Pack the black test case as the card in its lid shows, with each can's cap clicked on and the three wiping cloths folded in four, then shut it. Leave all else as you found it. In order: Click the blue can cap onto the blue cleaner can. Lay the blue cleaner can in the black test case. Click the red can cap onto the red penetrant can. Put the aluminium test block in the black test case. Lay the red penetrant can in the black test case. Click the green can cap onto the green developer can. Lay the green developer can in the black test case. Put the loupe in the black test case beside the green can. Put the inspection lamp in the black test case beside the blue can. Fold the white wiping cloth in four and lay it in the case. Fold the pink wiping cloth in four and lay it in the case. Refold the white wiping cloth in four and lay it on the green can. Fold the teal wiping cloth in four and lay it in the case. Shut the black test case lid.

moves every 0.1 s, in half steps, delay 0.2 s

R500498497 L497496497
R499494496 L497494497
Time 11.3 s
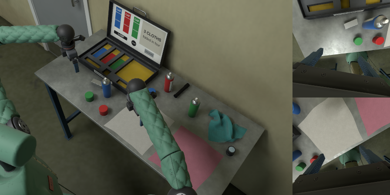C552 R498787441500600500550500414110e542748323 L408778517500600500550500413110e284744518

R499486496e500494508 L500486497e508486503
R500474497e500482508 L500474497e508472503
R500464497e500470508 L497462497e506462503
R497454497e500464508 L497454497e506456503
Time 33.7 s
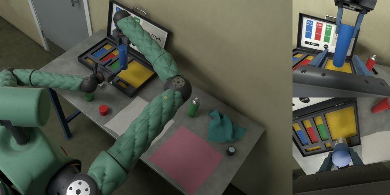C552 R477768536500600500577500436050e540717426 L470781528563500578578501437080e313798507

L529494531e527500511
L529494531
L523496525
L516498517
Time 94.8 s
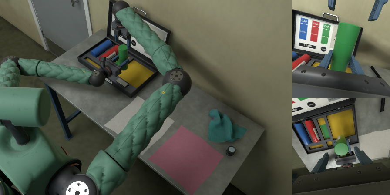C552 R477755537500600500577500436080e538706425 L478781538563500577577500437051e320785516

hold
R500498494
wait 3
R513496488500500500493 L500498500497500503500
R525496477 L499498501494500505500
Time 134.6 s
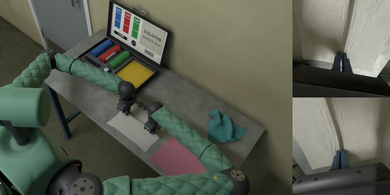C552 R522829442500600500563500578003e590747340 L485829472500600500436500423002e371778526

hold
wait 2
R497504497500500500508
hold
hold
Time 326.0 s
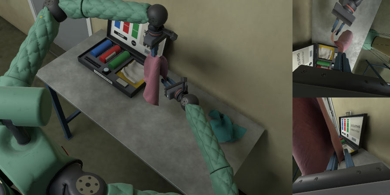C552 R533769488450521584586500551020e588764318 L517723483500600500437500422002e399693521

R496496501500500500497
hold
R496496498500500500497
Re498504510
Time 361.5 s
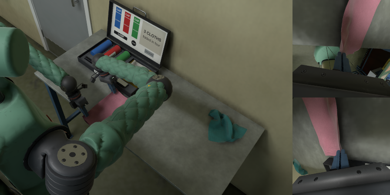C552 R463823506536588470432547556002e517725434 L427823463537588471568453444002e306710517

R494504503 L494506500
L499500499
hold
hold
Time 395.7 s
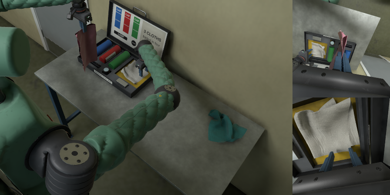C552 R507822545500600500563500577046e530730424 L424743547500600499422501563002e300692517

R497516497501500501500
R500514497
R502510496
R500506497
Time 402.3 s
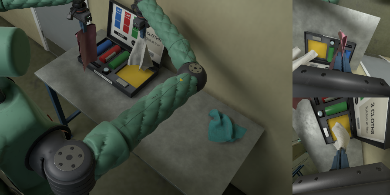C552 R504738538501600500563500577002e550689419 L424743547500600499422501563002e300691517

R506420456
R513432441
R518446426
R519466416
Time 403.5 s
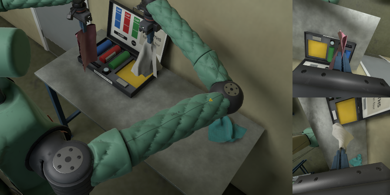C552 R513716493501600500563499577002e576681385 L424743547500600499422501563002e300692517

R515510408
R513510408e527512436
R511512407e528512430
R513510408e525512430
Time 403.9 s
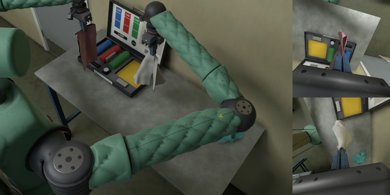C552 R516718475501600500564499577002e583684369 L424743547500600499422501563002e300692517

R513510411
R512510417
R509508428
R506506445
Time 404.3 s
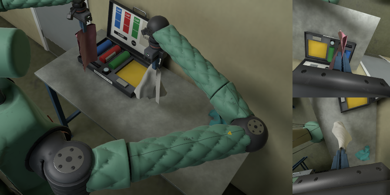C552 R519721457501600500564499577002e588685353 L424743547500600499422501563002e300692517

R504504461
R502502479
hold
R502498496
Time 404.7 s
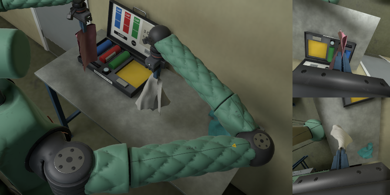C552 R520722448501600500563500577002e590686345 L424743547500600499422501563002e300692517

hold
R502496496
hold
hold
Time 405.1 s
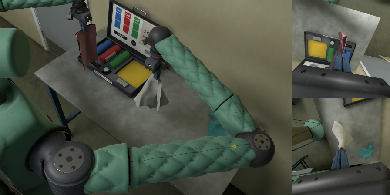C552 R520722448501600499564500577002e590686345 L424743547500600499422501563002e300692517

hold
hold
hold
hold
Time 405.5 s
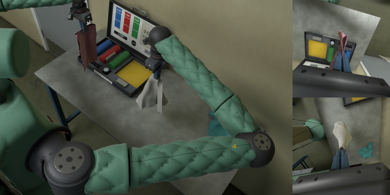C552 R520722448501600499564500577002e590686345 L424743547500600499422501563002e300692517

hold
hold
hold
hold
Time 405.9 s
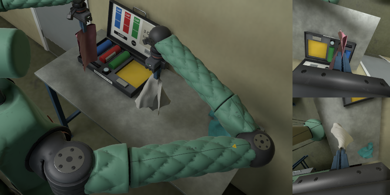C552 R520722448501600499564500577002e590686345 L424743547500600499422501563002e300692517

hold
hold
hold
hold
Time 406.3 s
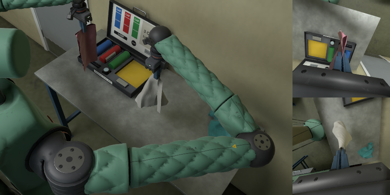C552 R520722448501600499564500577002e590686345 L424743547500600499422501563002e300692517

hold
hold
hold
hold
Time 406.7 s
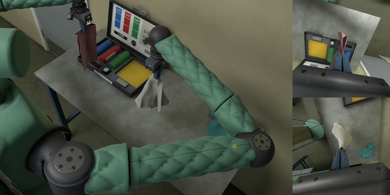C552 R520722448501600499564500577002e590686345 L424743547500600499422501563002e300692517

L510496496
L523496495
L537496493
L548496493
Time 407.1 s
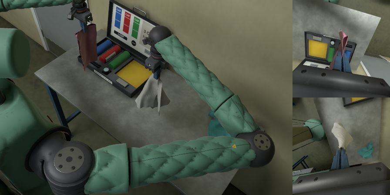C552 R520722448501600499564500577002e590686345 L426743546500600499422501563002e302692518

L563496491
L568496488
L571496488e577508529
L570496489
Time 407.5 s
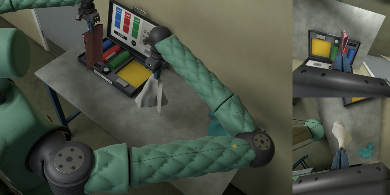C552 R520722448501600499564500577002e590686345 L438743545500600499422501563002e313694523

L570496489503502500500
L571498488
L571496488
L571496491
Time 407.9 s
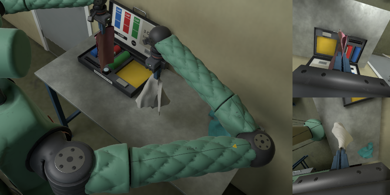C552 R520722448501600499564500577002e590686345 L453743544500600500423500564002e327695528

L571496491
L570496489
L570496489e582506511
L571496488e586504510
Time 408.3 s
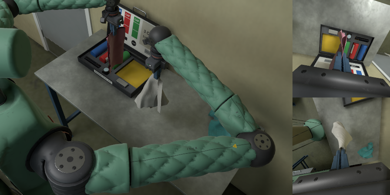C552 R520722448501600499564500577002e590686345 L468743542500600500423500563002e342697531

L570500486e583508507
L568504485e583512504
L567508486e582508502
L567514484
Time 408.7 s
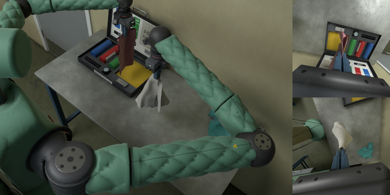C552 R520722448501600499564500577002e590686345 L483744540500600500423500564002e357697532

L566520482
L563520482
L560524479
L560528479
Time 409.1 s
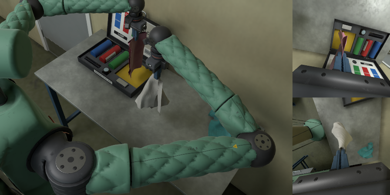C552 R520722448501600499564500577002e590686345 L497748537500600500423500564002e370699532

L554526482
L547520483
L534514487
L523508489
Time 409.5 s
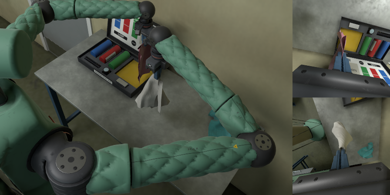C552 R521722448501600499564500577002e590686345 L509754534500600500423499563002e382703530

L510502496
hold
hold
L497496497
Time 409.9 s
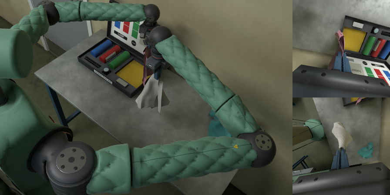C552 R521722448501600499564500577002e590686345 L512756533500600501423499563002e385704529

hold
hold
L497498500
hold
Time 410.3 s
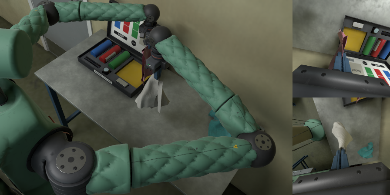C552 R520722448501600499564500577002e590686345 L512755532500600501423500564002e385704529

hold
L496496498
hold
hold
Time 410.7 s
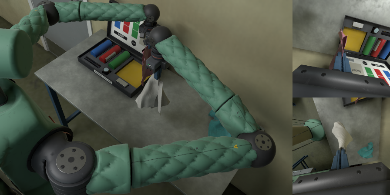C552 R520722448501600499564500577002e590686345 L512756533500600501423500564002e385704529

hold
hold
hold
L497502500
L494508503
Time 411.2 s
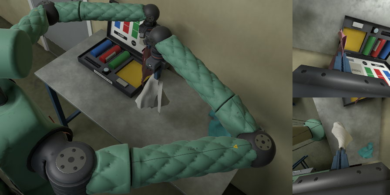C552 R520722448501600499564500577002e590686345 L512756533500600501423500564002e385704529

L490516507
L487520510497498500500
L483526511e503510497
L480528514500500500500e500512497
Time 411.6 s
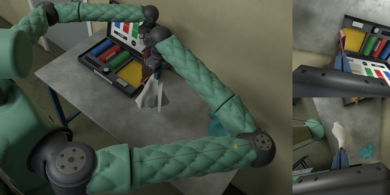C552 R520722448501600499564500577002e590686345 L511759534500600500422500563002e384705529

L475526518e494516497
L473524518499500499500e493516498
L471516519499500496500e489514500
L471514519497500494500
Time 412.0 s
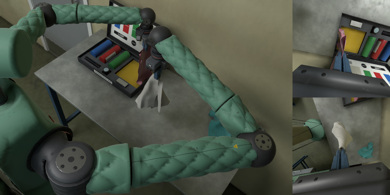C552 R520722448501600499564500577002e590686345 L506765538500600499422501563002e379707529

L471514519496500496500
L471516519496500496500
L473518520
L475522518
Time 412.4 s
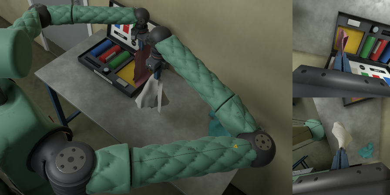C552 R520722448501600499564500577002e590686345 L501769542503600497422505563002e372709530

L475524518
L475526518
L477524516
L476524515
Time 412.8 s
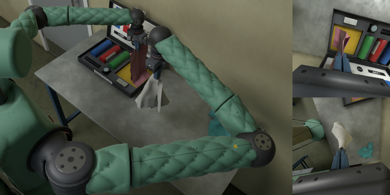C552 R520722448501600499564500577002e590686345 L496775547504600496422505563002e368712529

L474524516
L475524518
L475524518
L477524516
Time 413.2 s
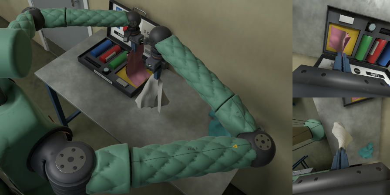C552 R520722448501600499564500577002e590686345 L491781550504600496422505563002e364714529

L476526515
L476526515e503510497
L476524515e503508497
L477522516
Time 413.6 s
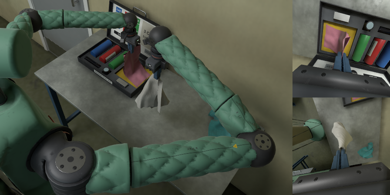C552 R520722448501600499564500577002e590686345 L486787554504600496422505563002e360715529

L478524515
L481520512
L486512508
L490508504
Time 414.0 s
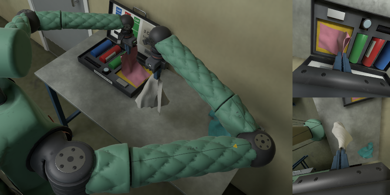C552 R520722448501600499564500577002e590686345 L482792558504600496422505563002e357717528

L496502501
hold
hold
hold
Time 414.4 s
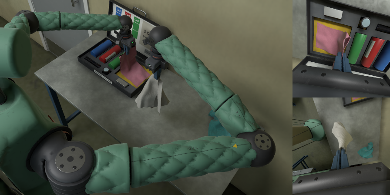C552 R520722448501600499564500577002e590686345 L480793559504600496422505563002e356717528

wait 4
L496496498
L494498500499500499500
L491500503
L489500505497500497500
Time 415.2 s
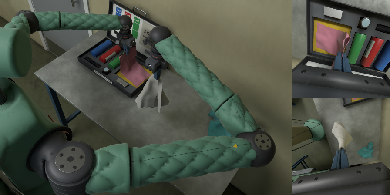C552 R520722448501600499564500577002e590686345 L480793559504600496422506563002e356717528

L487500510499500496500
L486500511499500496500
L487500510499502496500
L488498508497502497500
